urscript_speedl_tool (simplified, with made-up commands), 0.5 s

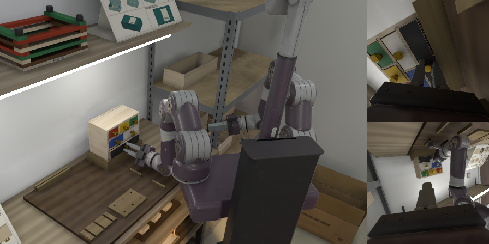R 190 831 1364, -97 26 5, -6 -1 -100, 0. L -173 956 1346, -83 0 56, -32 82 -48, 19. Base. Camera 1042, 4 51 86, 100 -8 0

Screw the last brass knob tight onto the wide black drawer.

right: speedl(in_tool([0.000, 0.000, 0.000, 0.00, 0.00, 0.00]), a=5)
right: rq_move(254)
left: speedl(in_tool([-0.001, -0.001, 0.000, 0.00, 0.00, -0.37]), a=5)
left: rq_move(173)
set_base([0.000, 0.000, 0.000])
